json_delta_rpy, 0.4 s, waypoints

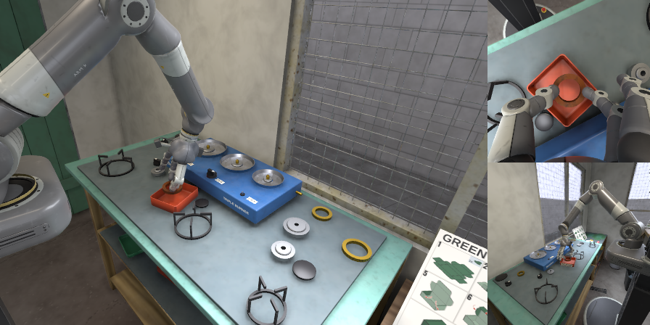R 499 126 953, -30 17 -94, 38 92 5, 43, tips 0 -30 176, 30 95 176, 0 36 178, -30 95 176. Base. Camera 125 -688 1515, 57 66 -48, 77 -63 5

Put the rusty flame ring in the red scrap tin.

{"arm": {"position": {"x": 0.0, "y": 1.6, "z": -22.1}, "rotation": {"roll": 0.0, "pitch": -0.1, "yaw": 0.0}, "grip": 0.18, "thumb": {"thumb_x": 0.0, "thumb_y": 11.1, "thumb_z": -3.0}, "index": {"index_x": 0.0, "index_y": -0.2, "index_z": 0.1}, "middle": {"middle_x": 0.0, "middle_y": -17.3, "middle_z": -4.2}, "ring": {"ring_x": 0.0, "ring_y": -0.1, "ring_z": 0.1}}, "base": {"forward": -0.1, "left": 0.0, "turn_left": 0.0}}
